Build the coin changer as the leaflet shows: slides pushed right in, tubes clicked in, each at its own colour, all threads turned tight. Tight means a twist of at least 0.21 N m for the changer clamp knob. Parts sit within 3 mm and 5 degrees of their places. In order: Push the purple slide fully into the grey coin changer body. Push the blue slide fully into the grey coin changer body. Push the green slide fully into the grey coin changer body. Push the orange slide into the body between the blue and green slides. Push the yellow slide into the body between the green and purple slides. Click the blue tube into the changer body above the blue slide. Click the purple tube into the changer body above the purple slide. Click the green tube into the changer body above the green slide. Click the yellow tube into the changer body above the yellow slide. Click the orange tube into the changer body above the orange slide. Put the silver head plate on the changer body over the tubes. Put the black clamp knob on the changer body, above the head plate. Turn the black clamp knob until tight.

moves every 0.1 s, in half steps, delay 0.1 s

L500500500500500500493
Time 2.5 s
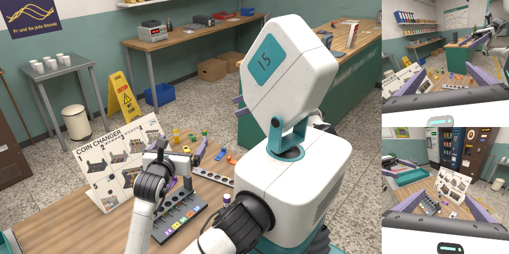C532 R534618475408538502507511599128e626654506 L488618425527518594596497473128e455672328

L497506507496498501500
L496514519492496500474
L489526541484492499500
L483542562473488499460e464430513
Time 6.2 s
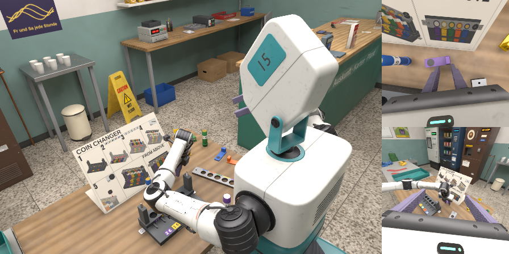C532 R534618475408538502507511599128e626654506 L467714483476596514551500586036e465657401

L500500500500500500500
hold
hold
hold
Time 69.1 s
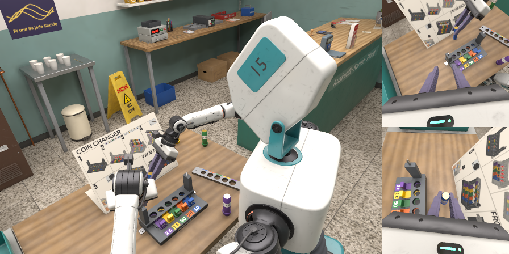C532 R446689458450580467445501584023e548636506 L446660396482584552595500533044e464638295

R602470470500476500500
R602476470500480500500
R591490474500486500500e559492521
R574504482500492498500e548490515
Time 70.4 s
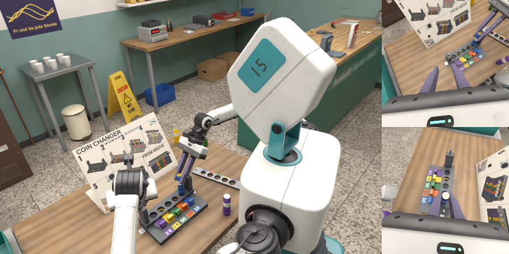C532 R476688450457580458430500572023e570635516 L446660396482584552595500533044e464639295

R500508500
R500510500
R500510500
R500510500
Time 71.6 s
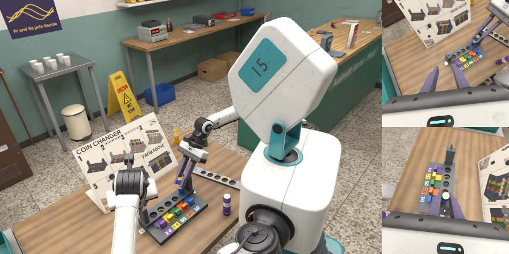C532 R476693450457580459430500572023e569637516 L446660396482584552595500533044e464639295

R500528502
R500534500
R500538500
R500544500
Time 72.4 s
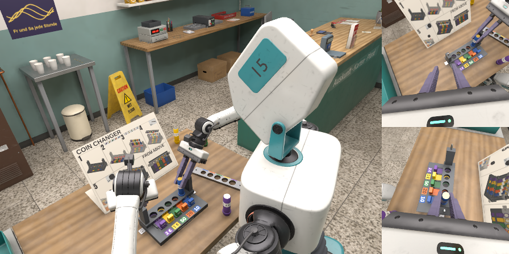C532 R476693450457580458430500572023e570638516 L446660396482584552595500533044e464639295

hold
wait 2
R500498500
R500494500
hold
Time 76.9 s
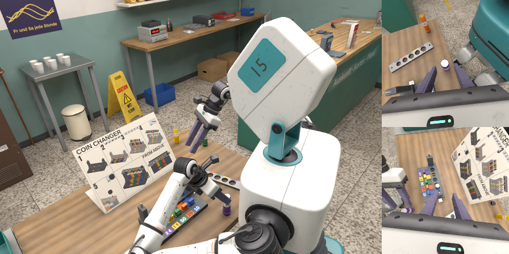C532 R489659467449584481464499593045e585621518 L520690429547583531555500416057e457661345

L504508501
L509516504500502500500
L514522510
L514526511500502500500
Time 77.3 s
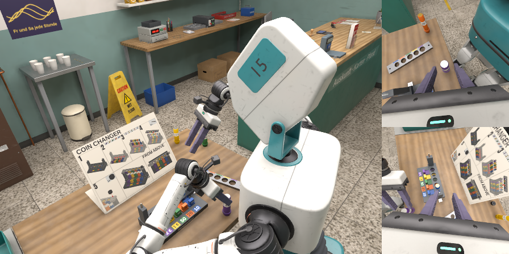C532 R489659467449584481464499593045e585621518 L521692429547583530554500416057e458662346

L516530511500504500500
L516530511
L514526510500502500500
L510518508500502500500
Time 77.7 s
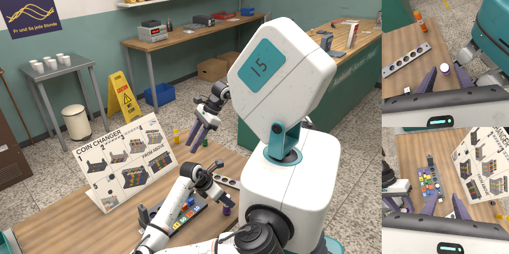C532 R489659467449584481464499593045e585621518 L525699432548583529552500415057e460666349

L505510503
hold
L500500500
L500500500500500500460
L500500500500500500460
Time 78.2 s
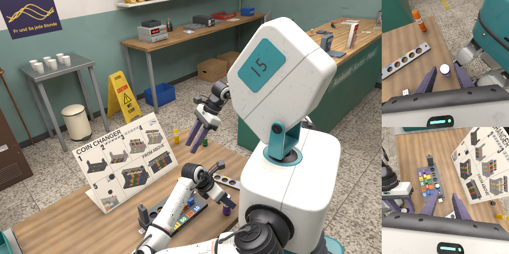C532 R489659467449584481464499593045e585621518 L526700433548583529551500414057e460667350

L500500500500500500460
hold
L500500500500500500460
L500500500500500500471
hold
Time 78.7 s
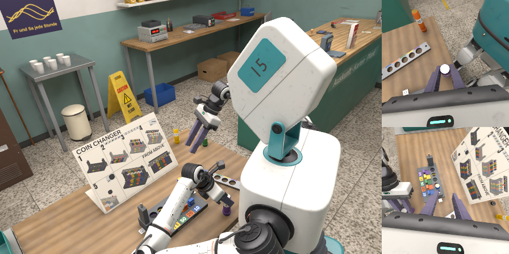C532 R489659467449584481464499593045e585621518 L526700433548583529551500414029e460667350

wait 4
L500484498
L497468496
R500498500 L479454498500494500500
L456444496502486500500
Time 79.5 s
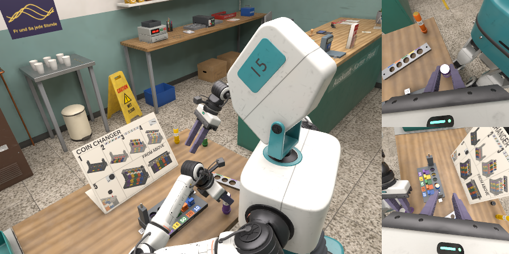C532 R489659467449584481464499593045e585621518 L525696432548583529552499414029e460665350

L427450494502476502500
L405464494502470502500
L395472494502474500500
L389476495500478500500
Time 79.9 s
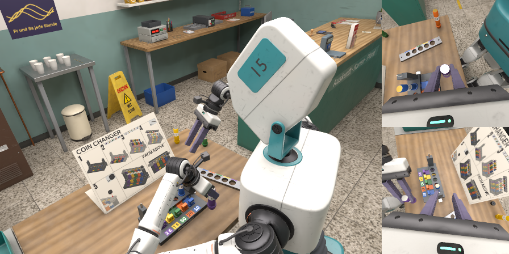C532 R489658467449584481464499593045e585621518 L507687431541583538567501426029e456660341

L389480497500480500500
L391482496500482500500
L391486494500486500500
L391488494500486500500
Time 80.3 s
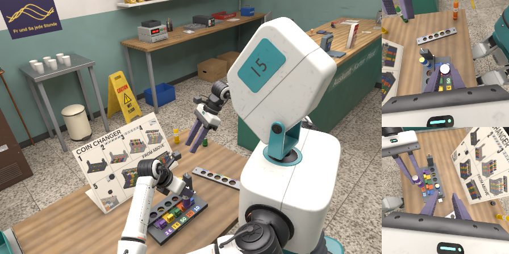C532 R489659467449584481464499593045e585621518 L483683429536583543577500436029e455656331

L391490494500484500500
L395494494500484500500
L407508493500486500500
L426524494498488502500
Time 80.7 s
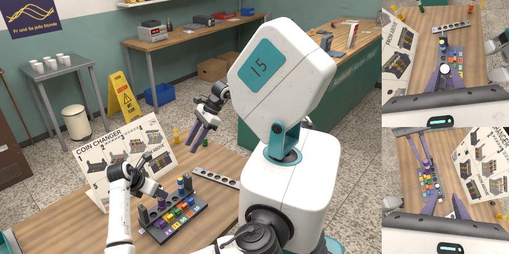C532 R489659467449584481464499593045e585621518 L459682428532582547583500445029e455653328

L459530498498492502500
L488526500
L498514500
L500504500
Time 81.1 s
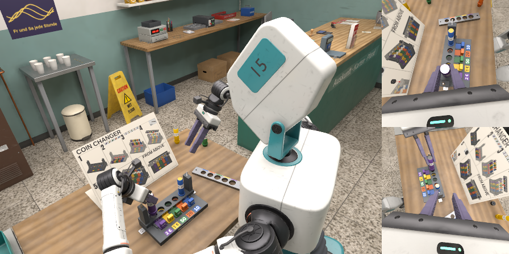C532 R489659467449584481464499593045e585621518 L451688427529583548586500449029e455654327

hold
hold
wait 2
L502498500
L502502500502500498500
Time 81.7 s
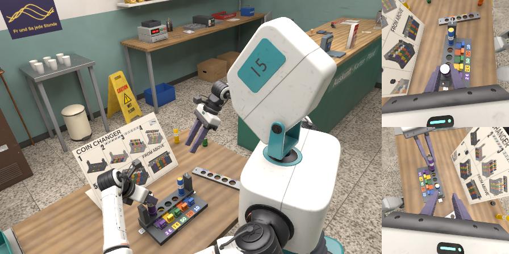C532 R489659467449584481464499593045e585621518 L451688427529583548586500449029e455655327

L502506500
L500508500
L500508500
R500500500 L500508500
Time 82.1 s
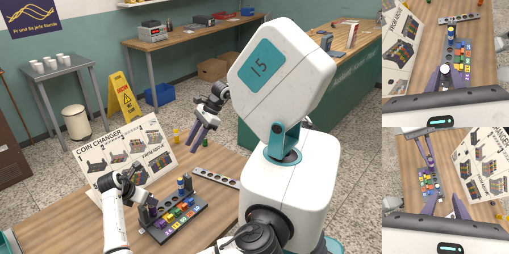C532 R489659467449584481464499593045e585621518 L452690427529582548586499449029e456656327

L500508500
L500510500
L500510500
L502510500
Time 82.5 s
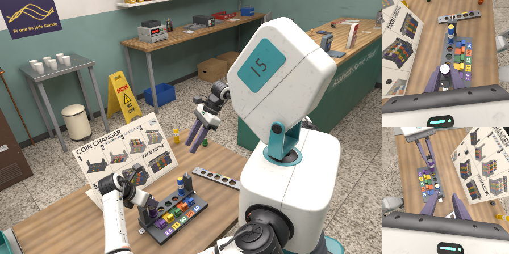C532 R489659467449584481464499593045e585621518 L451692427529583548586500449029e456657327

L502508500
L502510500
L502514500
L502520500
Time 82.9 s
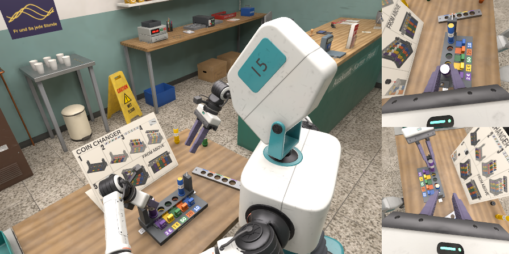C532 R489658467449584481464499593045e585621518 L451693427529582549586500449029e456657326

L502524500
L502530500
L502534500
L502538502
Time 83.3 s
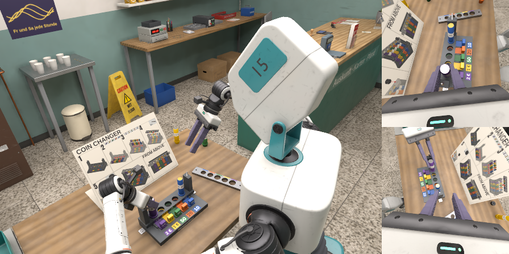C532 R489658467449584481464499593045e585621518 L451694427529582549586500449030e456657326

L502542500
L502548500
L498500500500500500500
L500502500498500500500
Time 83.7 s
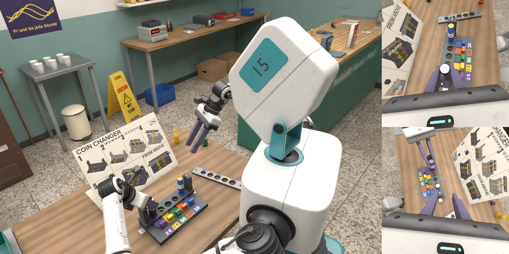C532 R489658467449584481464499593045e585621518 L451694427530582550586500449029e456658326

R498500500
hold
hold
hold
L502498500
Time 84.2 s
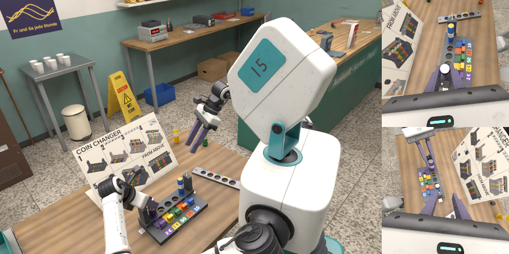C532 R489659467449584481464499593045e585621518 L451694427530582550586500449029e456658326

L502494500
hold
hold
hold
L500498500500500500500
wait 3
R501504514500506500503 L502500500500500500510
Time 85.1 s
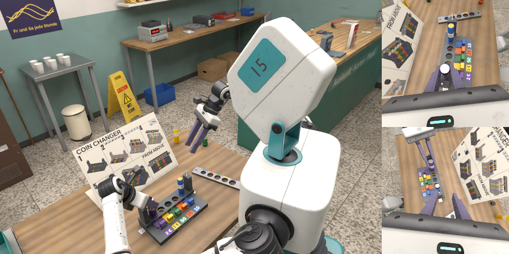C532 R489659467449584481464499593045e585621518 L451694427530582550586500449029e456658326

R502510534500516500506 L502496500500500500508
R506520562500528500500 L502484500498500502500
R510530586502538500508 L502466500496498503510
R515534601500546502500 L496444499496492501500
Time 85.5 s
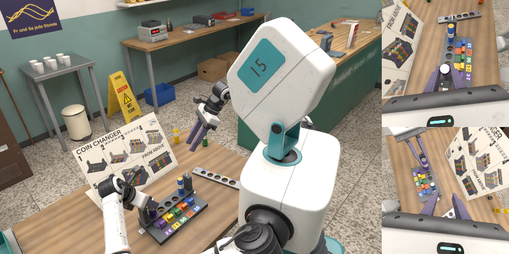C532 R489661474448584487476499597050e588623518 L451692427530582550586500449039e456657326

R516538607498548502500 L489432496500482500505
R518540606498548502500 L480428494500466500500
R522538606498548502503 L474432493500452500500
R529536607498550502500 L473440495502448500500
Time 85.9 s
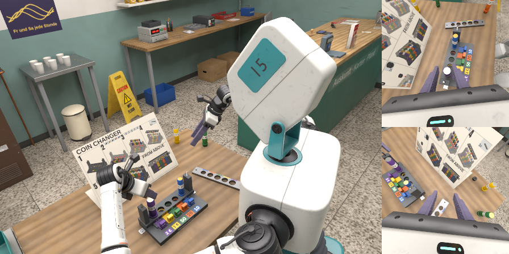C532 R492669497445584506511500599053e599627518 L449678427521582552593500462042e455651325

R534536605501550504500 L472444493502448502503
R544532602503552504500e533506492 L472446493500450500500
R550530600503552504500e531504492 L474448493500454500500
R551528596505550503500e525506493 L480460494502466500500
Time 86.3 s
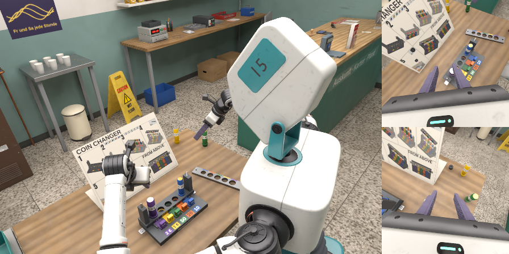C532 R500677521450582526548502588056e607630517 L443665425499582557600501501045e454644321

R549530588504546501500 L489474494502480500500
R537532574504538501500 L493488497500492500500
R524536563504530499500 L498496500
R508532543502516500500 L500500502500500500500
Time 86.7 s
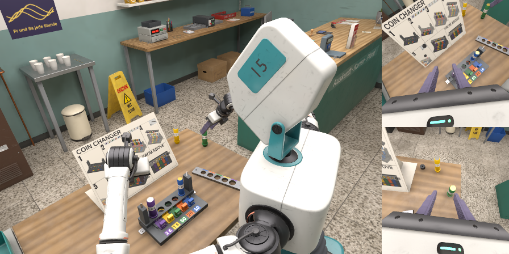C532 R509684540460580544575501566056e611632516 L440659424489582556598501518045e454641321

R496526523502506500500
R496514509
hold
R498500500
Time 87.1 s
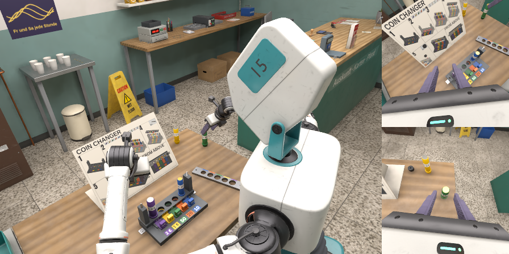C532 R510690547464580548580500560056e609633516 L440659424489582556598501518045e454641321

hold
hold
R497506505
R494514509500502500500
R490524514500504500500
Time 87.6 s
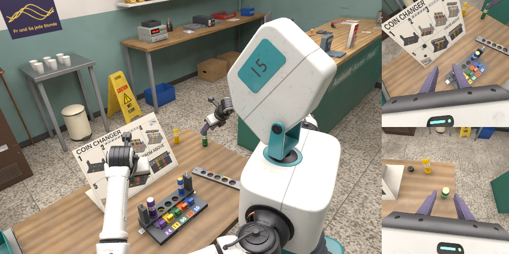C532 R509691548464580548580500560056e609633517 L440659424489582557598501518045e454641321

R487528517500506500500
R487528519500506500500
R487528519500504500500
R489524514500504502500
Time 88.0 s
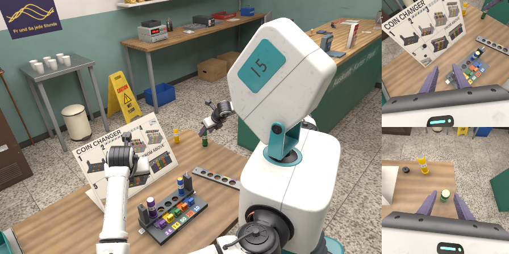C532 R506698552466580550582500557056e603635518 L440659424489582556598501518045e454641321

R492518510
R497510507500502500500
hold
hold
